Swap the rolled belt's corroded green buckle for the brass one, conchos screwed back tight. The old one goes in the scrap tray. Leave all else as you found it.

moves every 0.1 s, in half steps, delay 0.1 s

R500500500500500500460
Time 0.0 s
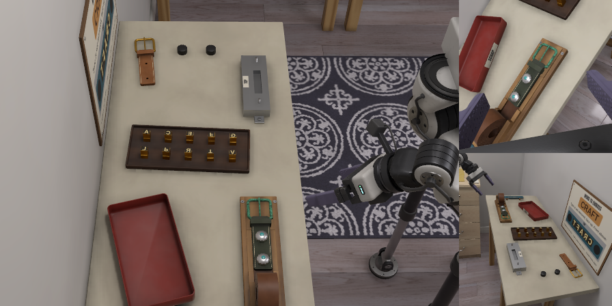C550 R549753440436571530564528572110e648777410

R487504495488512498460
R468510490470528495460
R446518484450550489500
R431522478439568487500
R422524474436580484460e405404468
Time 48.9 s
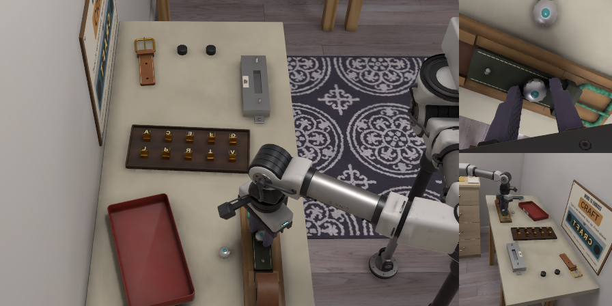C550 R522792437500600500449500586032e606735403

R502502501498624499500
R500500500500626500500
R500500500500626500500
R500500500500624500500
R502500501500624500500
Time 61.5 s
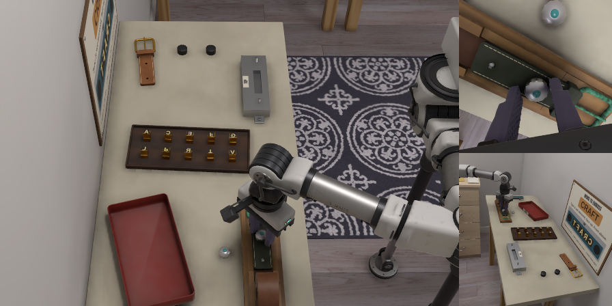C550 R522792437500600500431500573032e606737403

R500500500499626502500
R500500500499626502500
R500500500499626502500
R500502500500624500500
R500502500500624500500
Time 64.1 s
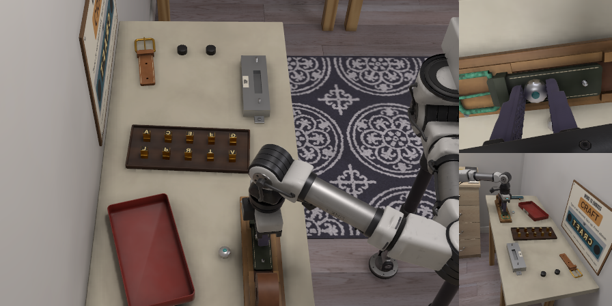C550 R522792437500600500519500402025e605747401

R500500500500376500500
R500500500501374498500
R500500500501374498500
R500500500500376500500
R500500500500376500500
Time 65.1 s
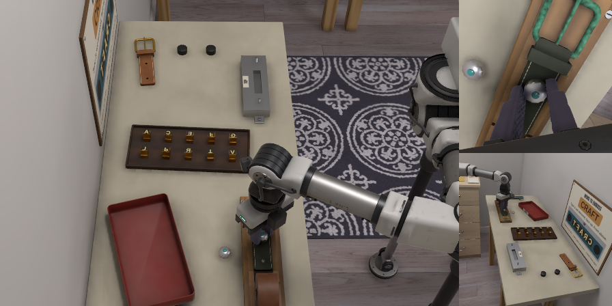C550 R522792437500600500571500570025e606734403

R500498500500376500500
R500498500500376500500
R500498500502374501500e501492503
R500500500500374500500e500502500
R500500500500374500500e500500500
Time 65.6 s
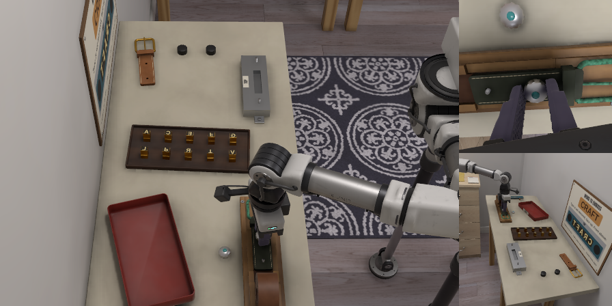C550 R522792437500600500471500596025e607726405

R500500500501376498500e498502499
R500498500502376501500
R500500500500374500500e501504498
R500498500500374500500e501504498
R500498500500374500500
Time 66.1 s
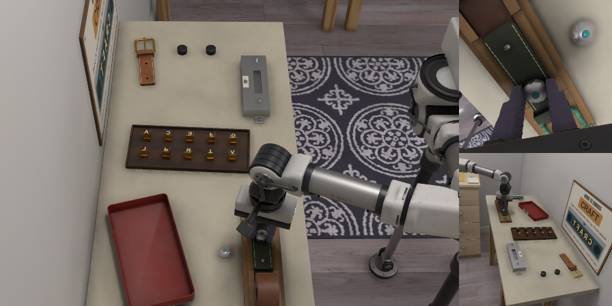C550 R522792436500600500402500518025e607726405

R500496500501384498500
R500492500500424500500e502484507
R500488500502468501500e503506499
Re501512496
R500494500
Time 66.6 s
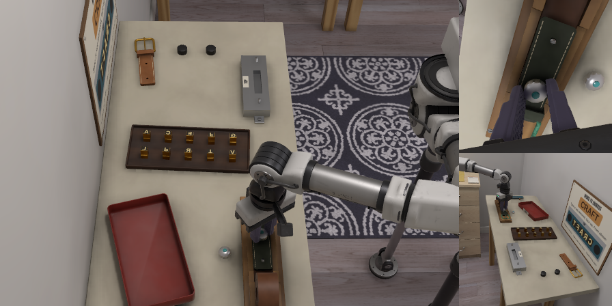C550 R522791437500600500417500444025e608724406

hold
hold
hold
R495486502500534500500
R489474506498570499500
R473476513498596499500
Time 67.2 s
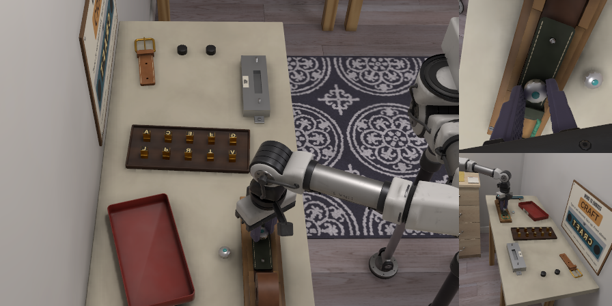C550 R522789437500600500413500450025e607725406

R459490516500606500500
R452500520500610500500
R452502520499610502500
R453504521499610502500e445534503
R455512521499610502500e447540503
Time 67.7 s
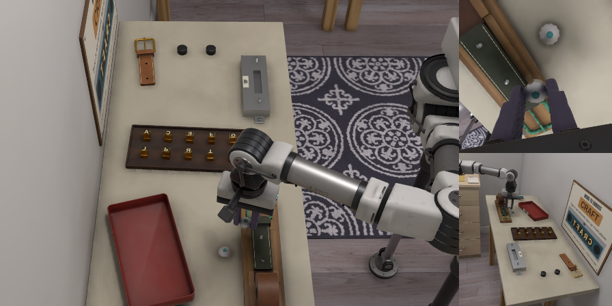C550 R513786441500600500407500537025e596730406

R464528516500610500500
R474540511500610500500
R488548504500600500500
R496550500499584502500
R500540500499552502500
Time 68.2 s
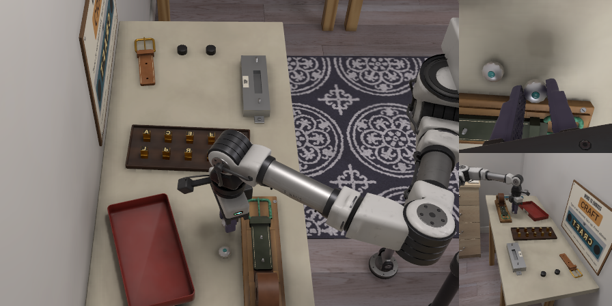C550 R505794444501600500476500597025e586741406

R499528502500522500511
R500514500
hold
hold
R500502500
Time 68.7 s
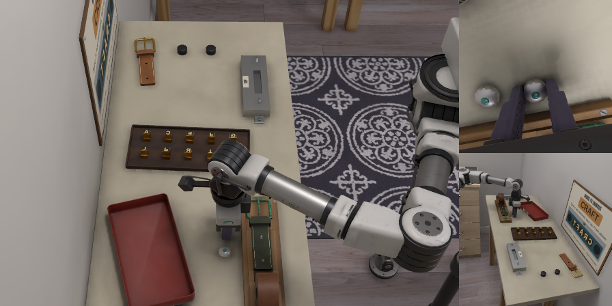C550 R505800444500600500499500600026e586744406

hold
hold
hold
R498480499499500513500
R498460499499500525496
R509440499499500536500
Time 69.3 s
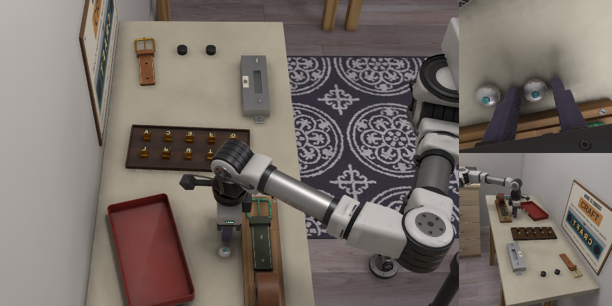C550 R504798444495600499499501600036e587744405

R523438500501500543500
R542448501500500549500
R558464501500500549500
R564480501500500545496
R559488502499498540500
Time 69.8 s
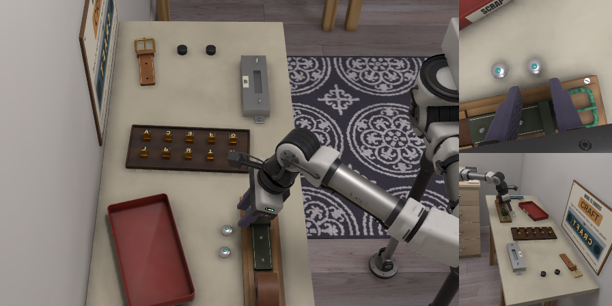C550 R514786445457590499499500600028e613746401

R546492503499500532500
R531494503500500522500
R515498501500500511500
hold
hold
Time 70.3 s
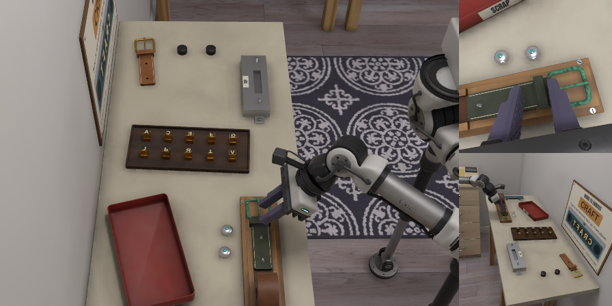C550 R522784445439579499499500600028e635757403

hold
R493518502
R486536503
R488542504501498498500
R495532502
R500516500
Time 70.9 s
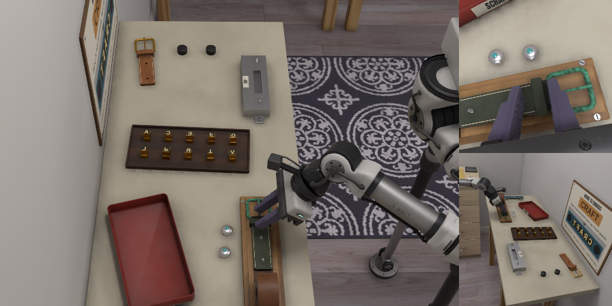C550 R520789446440580499498500600028e633759402

R500506500
hold
R500500500500500500472
hold
hold
hold
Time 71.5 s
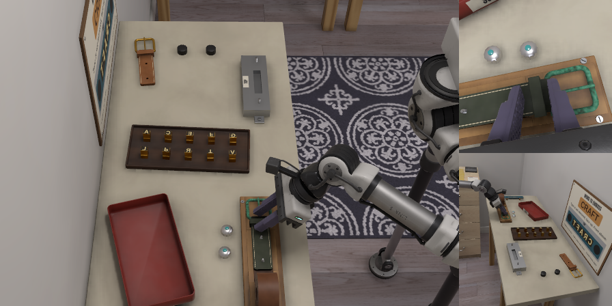C550 R520791446440580499498500600028e633760402

hold
hold
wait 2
R500484500
R496468499
R476460495500496500500
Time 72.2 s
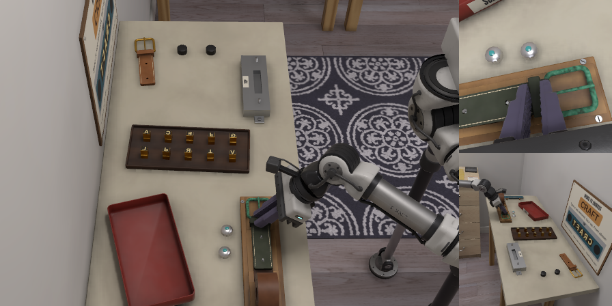C550 R520790446440580499498500600012e633760402

R450464489500492500500
R414478484500488500500
R386490478500486500500
R370496476500484500500
R366498474500484500500
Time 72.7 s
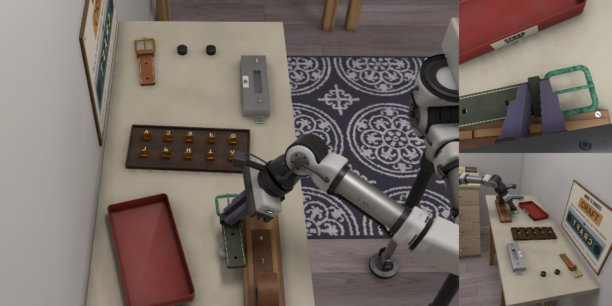C550 R501784442441581494489499599012e616753400

R366498474499484502500
R371500474499484502500
R385498477499484502500
R403500480499486502500
R433504485
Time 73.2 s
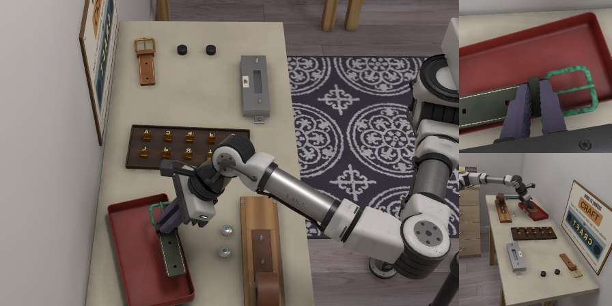C550 R470783436443581486476499597012e586749405

R459510490497494501500
R482508495
R494504498
hold
hold
R500520500
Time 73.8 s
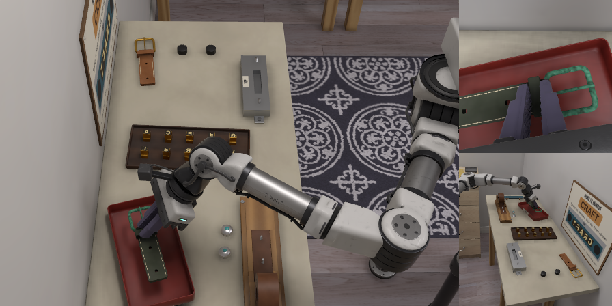C550 R462784435443580483472500596012e578749408

R500538500
R500546500
R500540500
R500532500
R500522500500500500514
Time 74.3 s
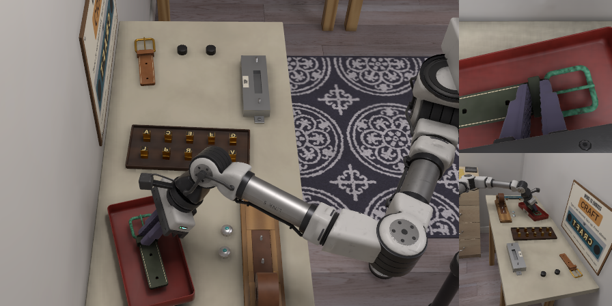C550 R462792435443580483472500596012e578753408

hold
R500504500
hold
hold
hold
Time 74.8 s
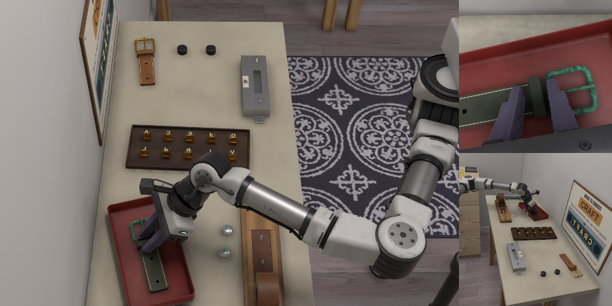C550 R462795435443580483472500596026e578755408

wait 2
R501478503
R500454511500502500503
R497438542
R494442577501504498500
R492462609501504498500
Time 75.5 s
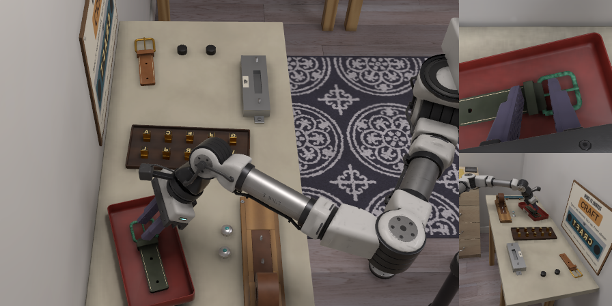C550 R462787440442580484473500596029e577751409

R490484625501504498500
R492498632501504498500
R491500634500504496500
R492498632499504497500
R489500633501504498500
